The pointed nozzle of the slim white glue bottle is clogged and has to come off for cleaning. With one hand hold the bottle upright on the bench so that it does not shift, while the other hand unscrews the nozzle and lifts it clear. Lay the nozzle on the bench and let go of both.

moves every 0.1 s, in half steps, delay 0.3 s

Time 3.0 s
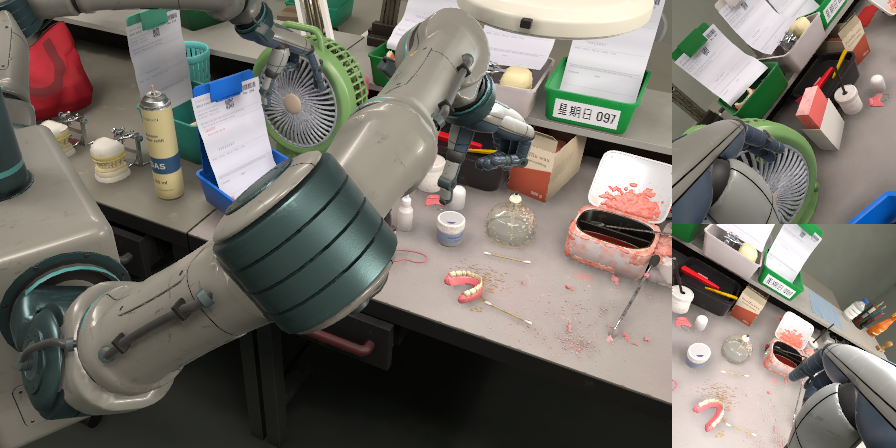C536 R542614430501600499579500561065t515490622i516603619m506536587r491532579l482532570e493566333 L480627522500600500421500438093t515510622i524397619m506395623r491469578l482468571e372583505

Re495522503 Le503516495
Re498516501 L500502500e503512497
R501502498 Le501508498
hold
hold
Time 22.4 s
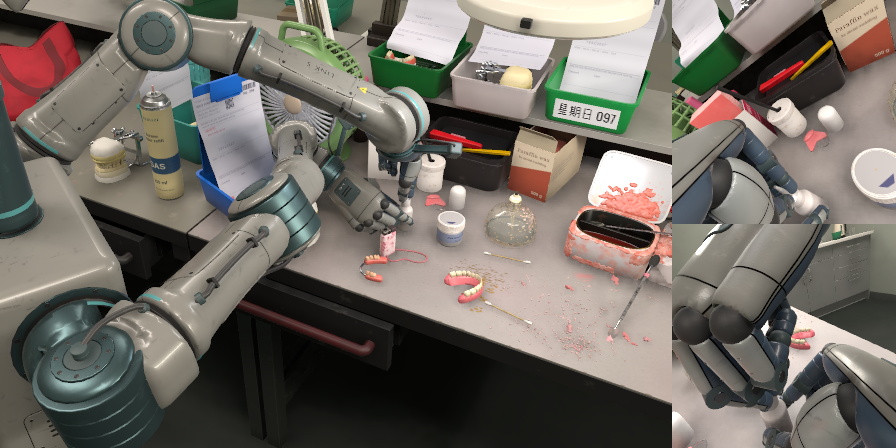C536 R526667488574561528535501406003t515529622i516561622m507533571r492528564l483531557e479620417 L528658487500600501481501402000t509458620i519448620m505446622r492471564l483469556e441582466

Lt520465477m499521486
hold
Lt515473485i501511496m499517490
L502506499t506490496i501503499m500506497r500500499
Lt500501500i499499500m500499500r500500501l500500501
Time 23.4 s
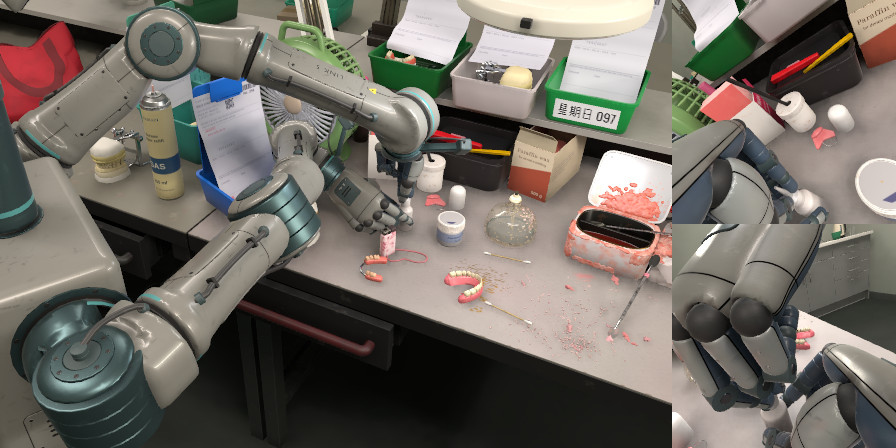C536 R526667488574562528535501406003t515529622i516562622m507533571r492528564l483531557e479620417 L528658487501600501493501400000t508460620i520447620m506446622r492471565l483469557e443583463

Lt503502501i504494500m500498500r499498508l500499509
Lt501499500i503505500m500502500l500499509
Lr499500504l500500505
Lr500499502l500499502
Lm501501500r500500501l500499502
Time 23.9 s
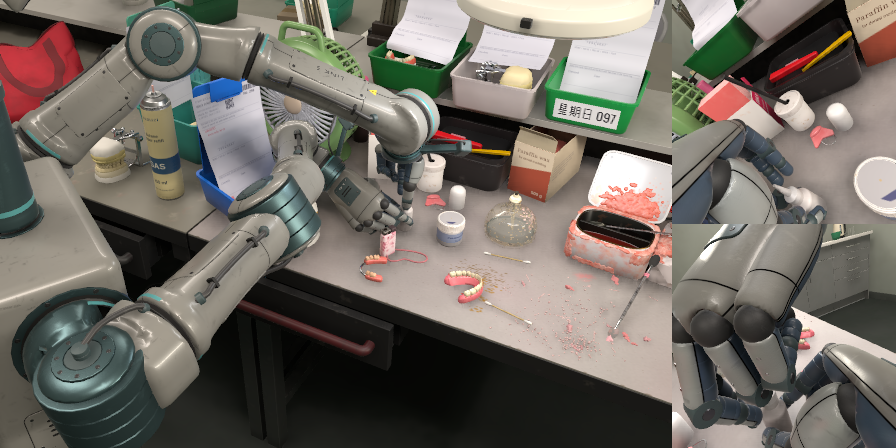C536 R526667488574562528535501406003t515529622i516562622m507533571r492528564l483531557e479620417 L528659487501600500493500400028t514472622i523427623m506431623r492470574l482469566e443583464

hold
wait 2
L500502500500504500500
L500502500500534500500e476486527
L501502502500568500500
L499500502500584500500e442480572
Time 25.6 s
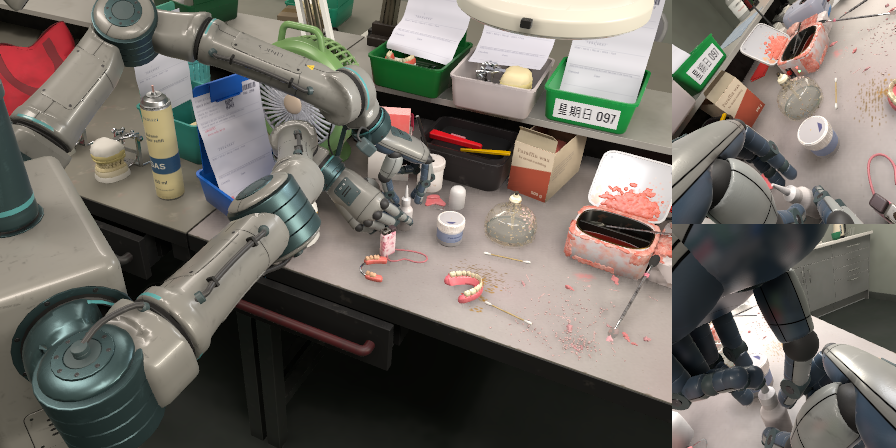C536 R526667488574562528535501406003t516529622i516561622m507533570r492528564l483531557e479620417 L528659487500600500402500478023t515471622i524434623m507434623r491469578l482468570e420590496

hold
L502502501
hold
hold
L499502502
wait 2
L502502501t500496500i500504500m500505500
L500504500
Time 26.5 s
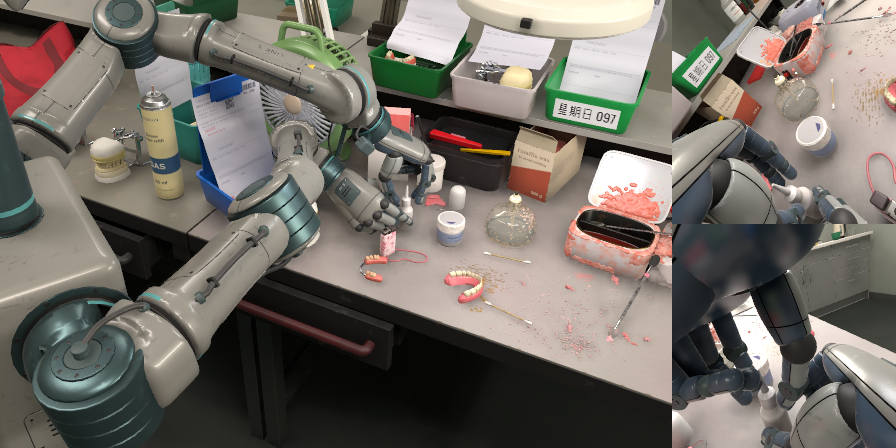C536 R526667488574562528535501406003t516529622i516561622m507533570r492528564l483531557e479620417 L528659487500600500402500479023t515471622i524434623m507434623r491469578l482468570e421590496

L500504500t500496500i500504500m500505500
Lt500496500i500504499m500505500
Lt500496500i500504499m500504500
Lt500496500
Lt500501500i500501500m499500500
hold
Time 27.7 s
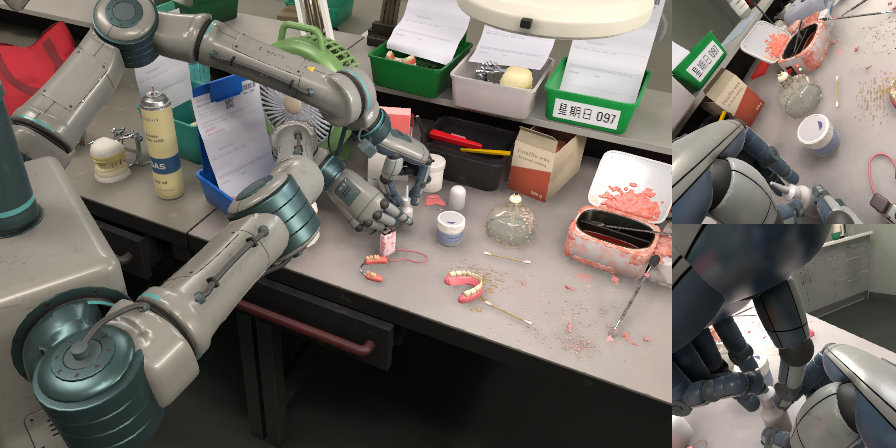C536 R526667488574562528535501406003t516529622i516561622m507533570r492528564l483531557e479620417 L528660487500600500404500471010t515466622i524440622m506441623r491469578l482468570e421590495

L501498502502482499500t506479491m501510496r500501496l501501496
Lt505487496i498507498m502506498r500501496l501501496
Lt505491497i498506498m501504499r500501496l501501496
L501498498500496500500t505483493i497510497m500508496r500501496l501500497
L502500499500476500500t507470484i496517494m499515492r500501496
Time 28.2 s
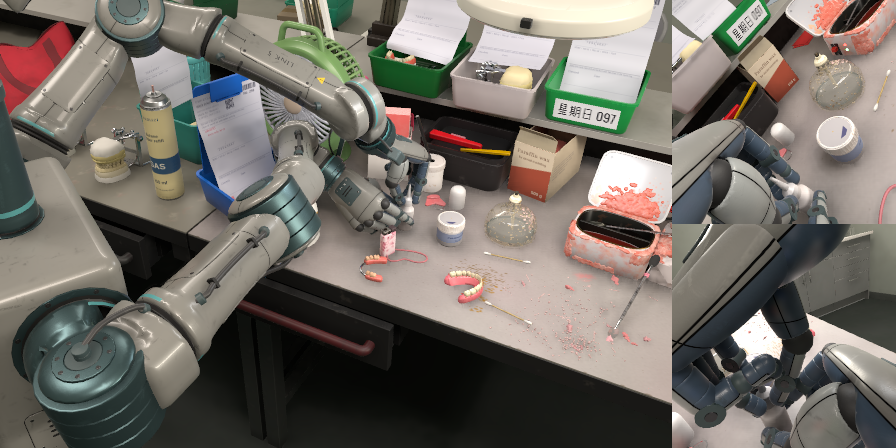C536 R526667488574561528535501406003t516529622i516561622m507533570r492528564l483531557e479620417 L528660487501600501420501439004t513462621i525441622m505445622r492470573l483469564e426582485

L502500499500452500500t508465478i496521492m499518489r500501496l500499498
L502498499500442500500t509465479r500501496e536490447
L502498501500446500500t510467480i493523491m501512494r500500496l500500498
Rt503539480 L501498502500466500500t507467480i490516494m499515493l500500499
Lt508466480i490517493r500500497l500500499
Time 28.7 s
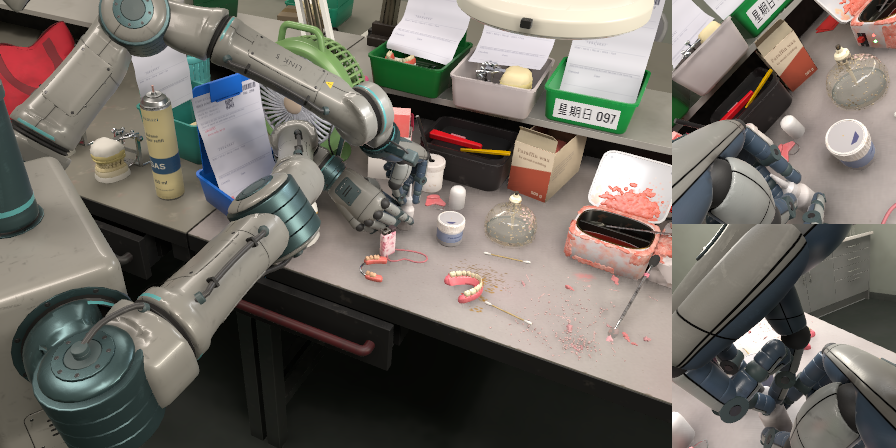C536 R526667488574561528535501406003t517529622i516561622m507533570r492528564l483531557e479620417 L528660487501600500437501423000t513458620i529443622m504452619r492472569l484469559e430580479

Li491521491m499517491r500500497
L501500504t507466479
Li494522491r500499498
L498498501t505473481m499508495r500499498
Rt507541479 L497498497t505472481
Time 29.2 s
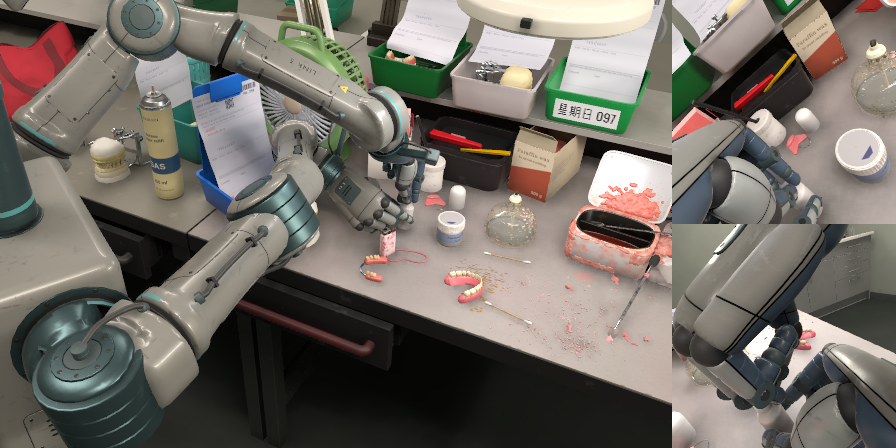C536 R526667489574561528535501406004t514528622i517560622m507533570r492528564l483531557e479620417 L528660486501600500453500412000t516450618i524446621m505459617r492472565l483469557e435580473

L495496497t505472481m499509495
L498496499i494517492m499510494
L499498502t506472481m498510494
Lt505474483m498509494
R502502501500500500500 L502502501t505479487i496514494m499506496l501500501
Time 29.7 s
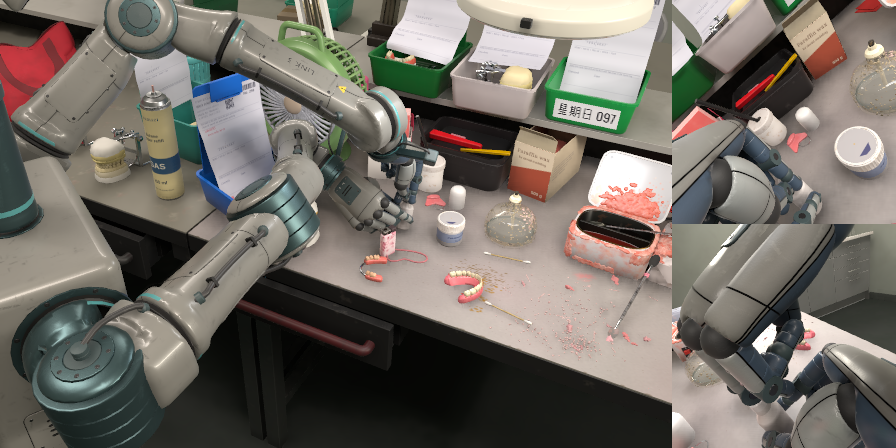C536 R526667488574561528535501406004t514527622i517560622m507533570r492528564l483531557e479620417 L528659485501600500453501412000t515447618i525448620m505460618r492471564l483469557e434579472

Lt503484491i498510496m499503498r499499499l501500502
Rt508541479 Lt501490494i499507498m499500499r499499501l501500503
Lt500496498i498501500m499498500r499499502l500500505
Lt499501500i500499500m499495502r500500504l500500506
Lt499503501i500499501m499495503r500500503
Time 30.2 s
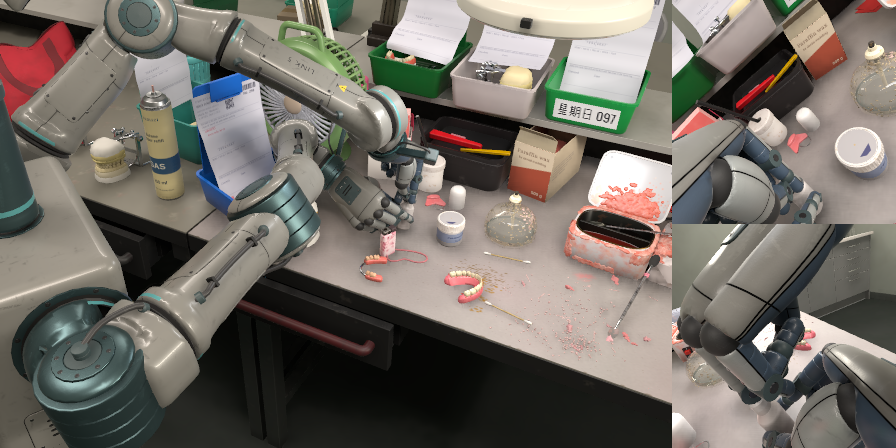C536 R526667488574561528535501406004t514527622i516560622m507533570r492528564l483531557e479620417 L528659485501600501453501412000t516447618i525450620m505460618r492471565l483469557e434579472

Lt499505501i500499500m499495503
Ll501499502
Rt509541478i507464482
Lt498504501i500499500
Lm498495502
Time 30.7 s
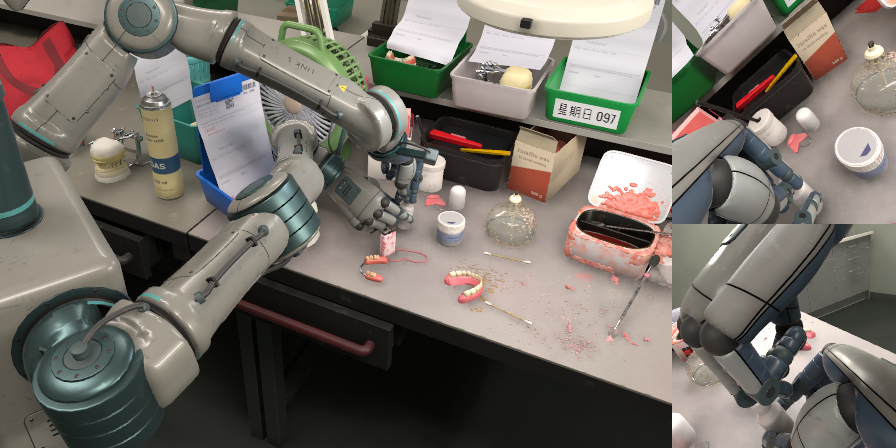C536 R526667488574561528535501406004t514527622i516560622m507533570r492528564l483531557e479620417 L528659485500600500453501412000t515448618i526448621m505458618r492470570l483469562e434579472

R500502500 Lt498504502i501499500m498495503
hold
L499500502
L498494499t499504501
L497486497
L497480495498498501500m498496502
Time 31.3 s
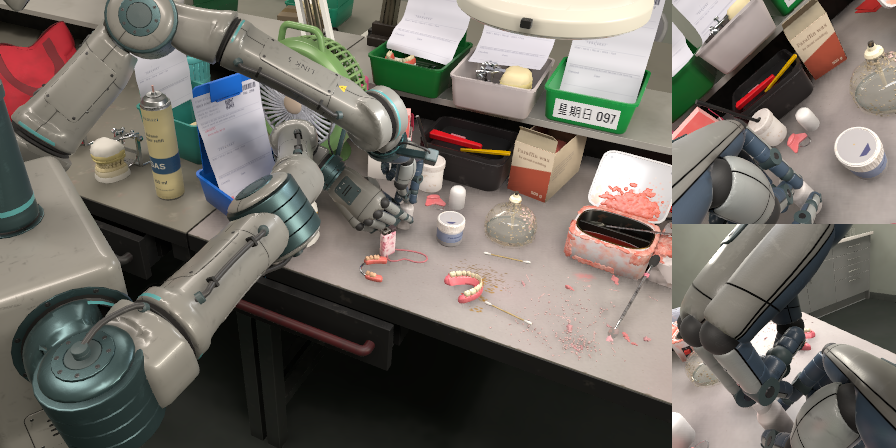C536 R526667488574561528535501406004t515528622i516560622m507533570r492528564l483531557e479620417 L528659485500600500453501412000t515448618i527447621m504458619r492470570l483469563e434579472

L499476496t498508502i500498500m498491502r500500501l500500502
L500474500500500500500r500500502l500500503
L501474504t498506502i500499500m498493503
L502474507t499505502m499496502r500500499l501500501
L504480507
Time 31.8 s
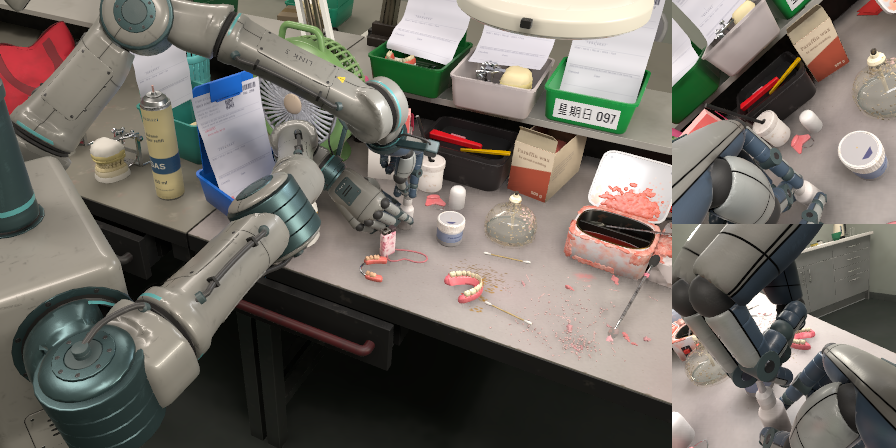C536 R526667488574561528535501406003t518528622i516561622m507533570r492528564l483531557e479620417 L527654484500600500454500411000t515448617i527447621m504455619r492470571l483469563e432577472

L504488507r500500497
Li500501500
L500500500l500499500
Rt503540479
Lt498503502i499501500
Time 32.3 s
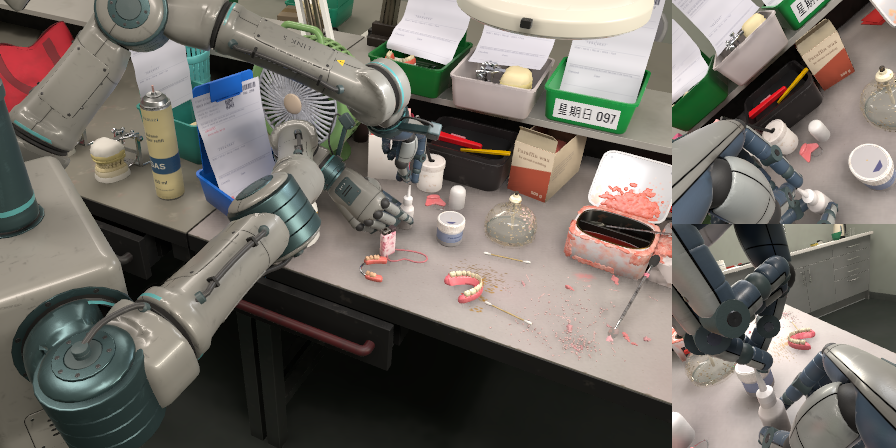C536 R526667488574561528535501406003t518528622i516561622m507533570r492528564l483531557e479620417 L528649486500600500454500411000t515451618i527446621m503451621r492470572l483469564e432576472

Ll501500500
Lt498503501
hold
Li499501500
Lm500499500
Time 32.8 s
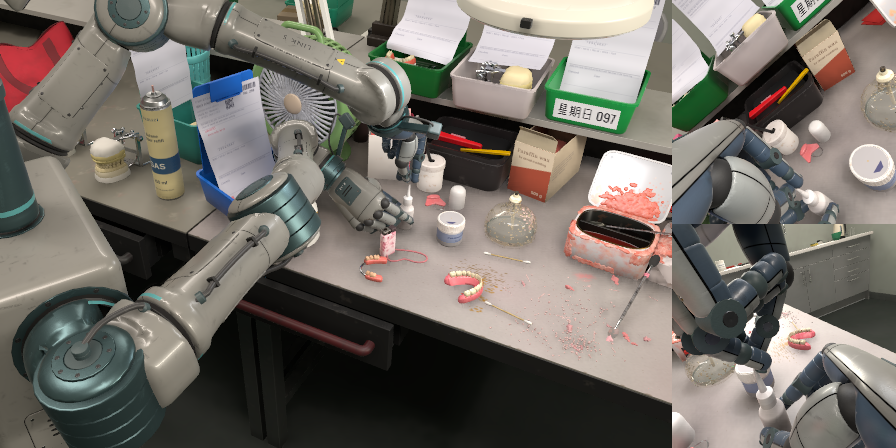C536 R526667488574561528535501406003t517528622i516561622m507533570r492528564l483531557e479620417 L528649486500600500454500411000t515451619i527446621m502451621r492470571l483469563e432576472

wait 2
L504498501500514500500m500499501e493504519
L508500502500528500500t498510503i501497501m500494502r499500502l500500502
L507502504500532500500t498519503i501490502m500486502r499499503l500500505
L506502502500534500500t498522503i500487503m500482501
L504502501500534500500i499489502m501487500r500499503l500500504
L500506500500532500500t501507501m502493500r500499503l500499502
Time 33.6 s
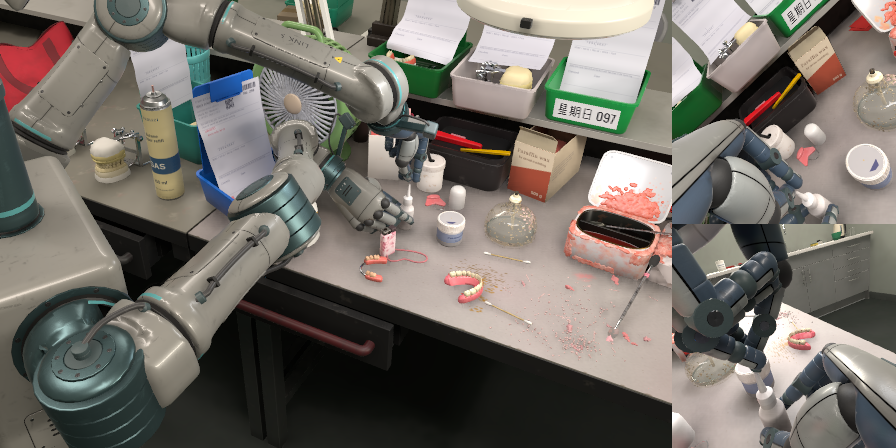C536 R526667488574561528535501406003t517528622i516561622m507533570r492528564l483531557e479620417 L529649486500600500445500416000t515452618i526446621m503450621r492470571l483469563e430577475

L498512499498532499500i498498500m502498500l500499502e480518538
Rt503540479i508462481 L500514500498532499500r500500502l500499502e481524541
L500522500500534500500l500499502
L498528499501534498500t501499500l500499502
L498530499501532498500m501500501
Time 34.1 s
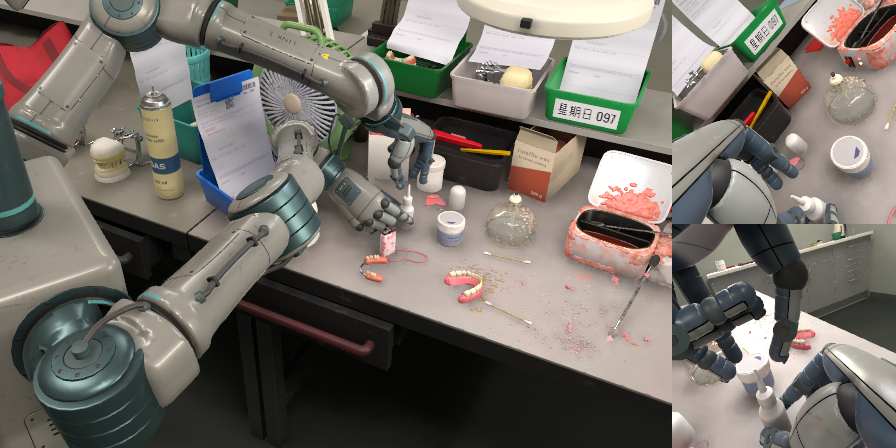C536 R526667488574561528535501406003t517528622i516561622m507533570r492528564l483531557e479620417 L529650486500600500422500437026t513473622i526433623m504432622r492469577l482469568e426580483

L498528501500532500500
L500524500498532499500i499500500
L500516500498530499500
L499510502500520500500
L500506500
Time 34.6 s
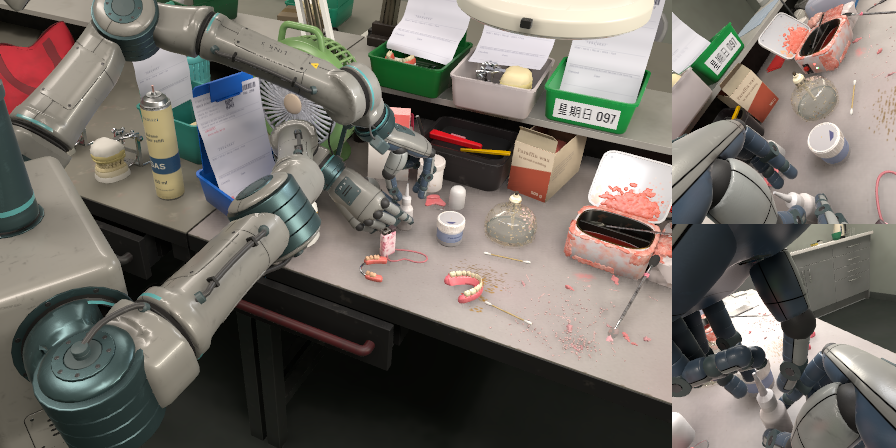C536 R526667488574561528535501406003t514529622i516561622m507533570r492528564l483531557e479620417 L529657486500600501407500464025t514472622i524433623m505432623r492469578l482468570e422586492

hold
hold
hold
L498500501t501495500i500507499m501506500
L497500503
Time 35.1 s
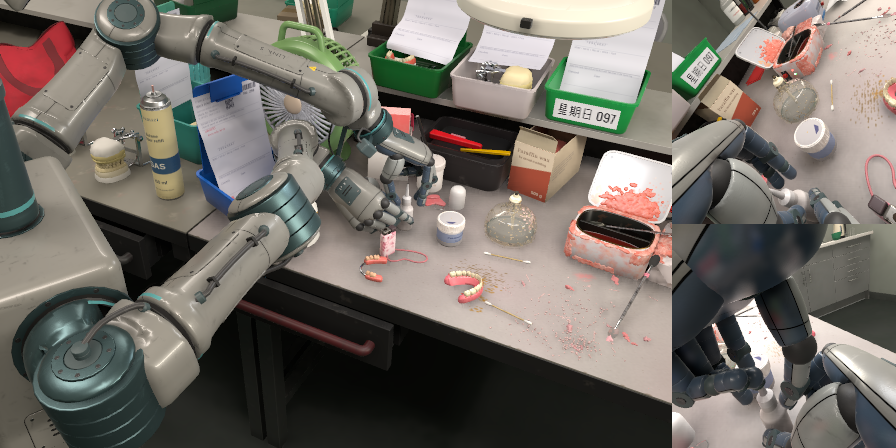C536 R526667488574561528535501406003t514529622i516561622m507533570r492528564l483531557e479620417 L529660486500600500402500479025t514472622i523433623m506432623r492469578l482468570e421590496

Lm500506500
Lt500496500i500503500m500506500
Lt500496500m500506500
Rt507540479 Lt500496500i500499500m500506499
Lt500497499m500503499
Lt501492497i500501500m499505497r500501497l501501498
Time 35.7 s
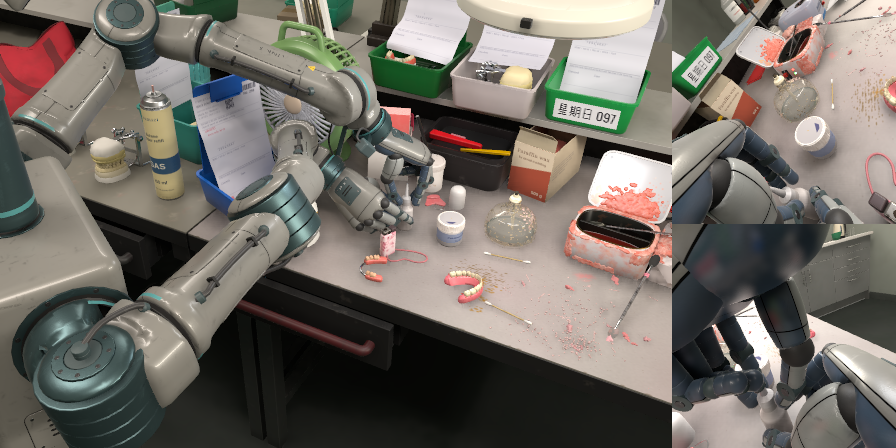C536 R526667488574561528535501406003t514529622i516561622m507533570r492528564l483531557e479620417 L529660487500600500402500478012t515467622i523440622m506440624r492469578l482468570e421590496

Lt501487495i499504499m499507496r500501496l502501496
Lm499508496r500501496
Lt501487496i499505499m500510496r500501496l502500496
Lt501489496m500511496r500501496l501501496
Lr500501496
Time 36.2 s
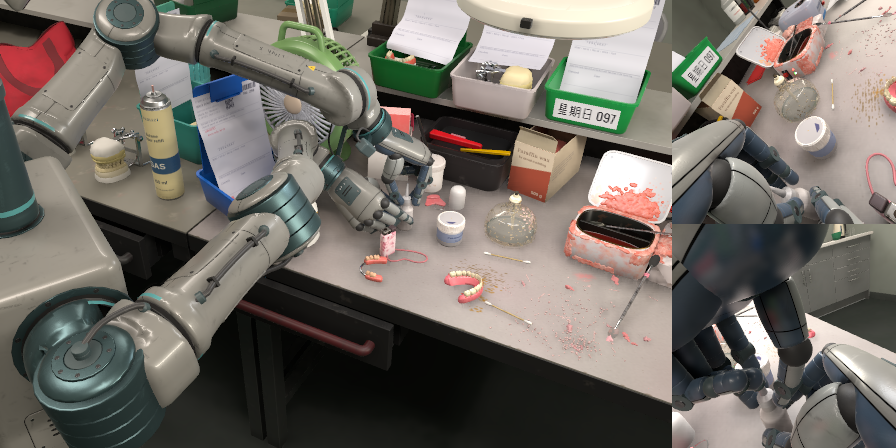C536 R526667488574561528535501406003t515529622i516561622m507533570r492528564l483531557e479620417 L529660487500600500402500478010t516465622i523441622m506440624r492469576l482468568e421590496

Lm499512495r500501496l501501496
Lt501485494i500503499m498513494r500501496l501500496e499506504
L500500500500494500500t502476489i499508498m498517492r500501496
L501500502500486500500t503473487i499510497m498519491r500501496l500500498
L502498501500474500500t503473486m499520490r500500496l500500498
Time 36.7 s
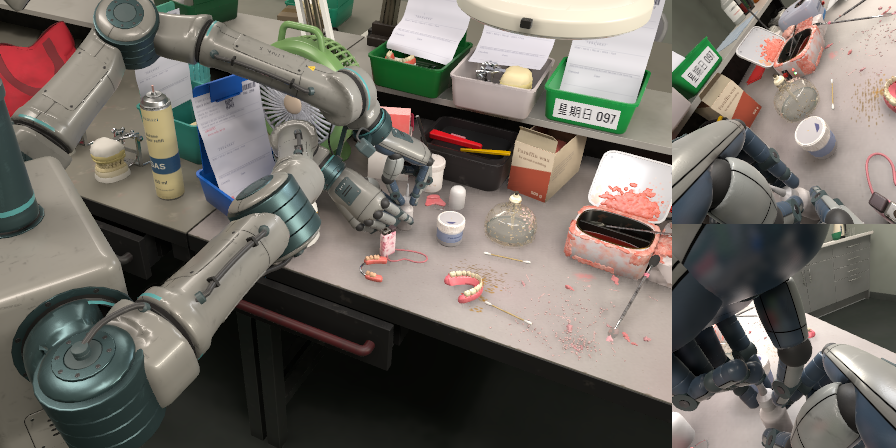C536 R526667488574561528535501406003t515529622i516561622m507533570r492528564l483531557e479620417 L529660487500600500402500478007t516464622i523444621m507440624r492471571l483470562e421591496

L502498501500462500500t503472487i498509497m498521490
L501498498500454500500t502475488i498506498m496520490r500500497l500499498
L502498501500448500500t502480491i499502499m497518491r500500497e529472454
L502498501500442500500t504480491
L501498502500438500500t506479490m501520490r500499498
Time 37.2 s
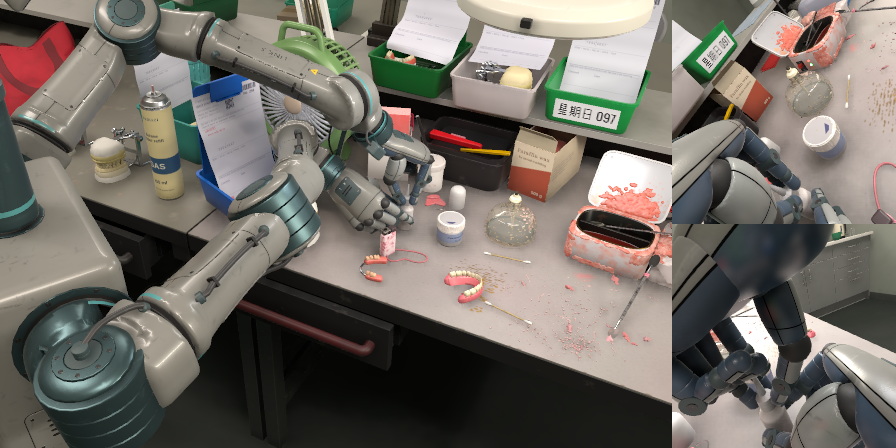C536 R526667488574561528535501406003t515529622i516561622m507533570r492528564l483531557e479620417 L529660487500600500410500457005t515463622i523447621m508440624r492472566l483470558e424585489

Rt509540479 L502498501500440500500t507476489i500501500m496523489
L502498501502444501500t508478490i500499500m496523489e540498448
L502498501502464501500t509478489i499502499
Lt509476488i499504498m501524487
Lt509475487m498524488
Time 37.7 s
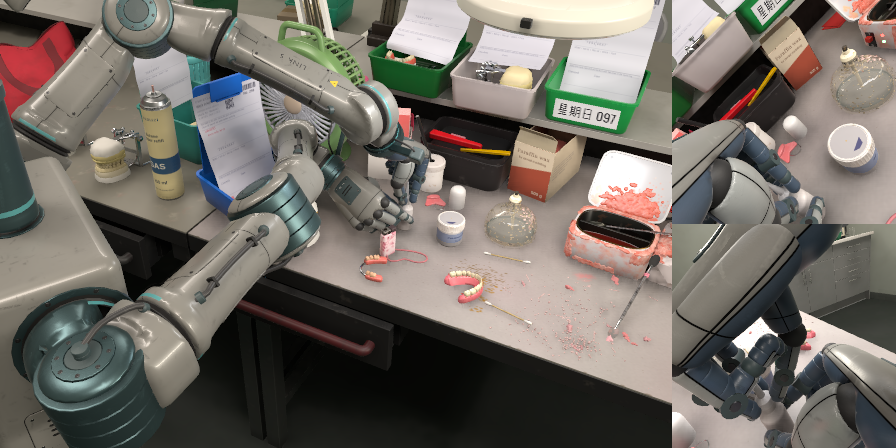C536 R526667488574561528535501406003t513529622i516561622m507533570r492528564l483531557e479620417 L529660487501600499440500420002t512462621i523449620m502440624r492471564l483469556e432580477

Lt509482492i500498501m498520490r499500498
L502498501498496499500t509480491i499499501m499523488
Rt510540479 L502498501498476499500t510478490i499501500m498525487
L502500501500456500500t508480491m498525487r500500499
L502500501500444500500t509479489i499502499m500527485
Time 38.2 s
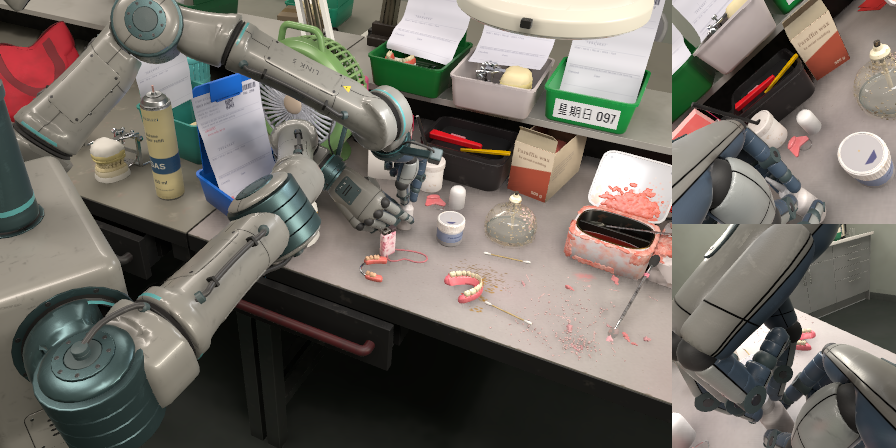C536 R526667488574561528535501406003t513529622i516561622m507533570r492528564l483531557e479620417 L529660487500600501454501411002t512461621i523449620m506438625r492471564l483469556e435581473

L501498502500440500500t510476487e541530461
L501498502500438500500m499529484
L501498502499444502500i500499500m499529483
L500500500499464502500i500498501
Rt512540479i508463482 L500500500i500497501m498527484
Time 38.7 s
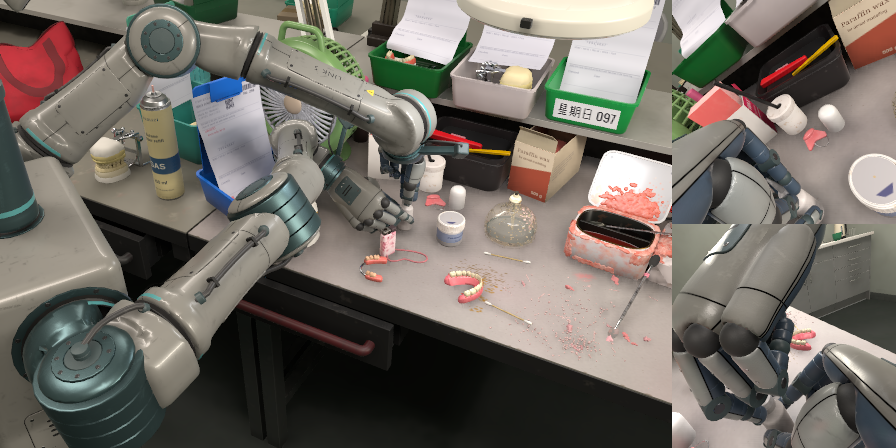C536 R526667488574561528535500406003t513529622i516561622m507533570r492528564l483531557e479620417 L530660487501600500496500400000t513460621i522452619m505438625r492471564l483469556e445587463

hold
Lt507477488i499504498m497528484
hold
hold
Lt504487495i500501500m498514494
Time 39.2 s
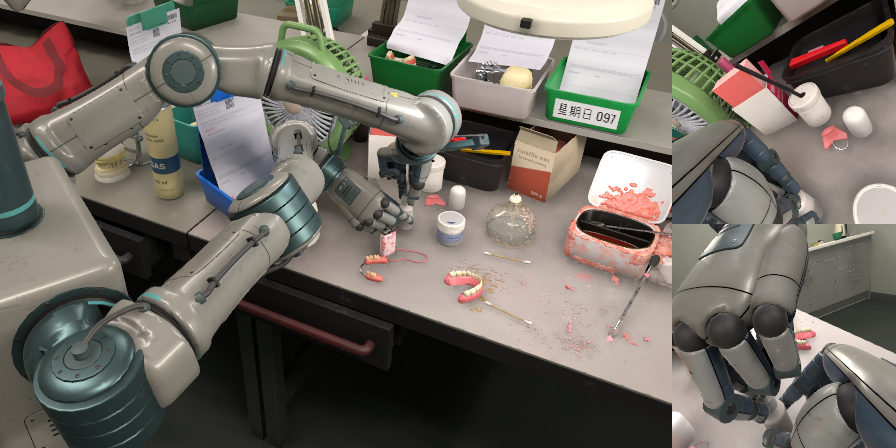C536 R526667488574561528535501406003t515529622i516561622m507533570r492528564l483531557e479620417 L530660488500600500518500402001t515461621i522451619m507438625r492471564l483469556e449591460

Lt500499500i500499500m499500500r500500501
Lt500501500i500497501m500497500r500500501
Lt501503500i501493502m500495500r500500499
Lt501507499i501488502m500492499r500500503l500500502
Rt504541478 Lt500507499i502483503m500496499l500501506
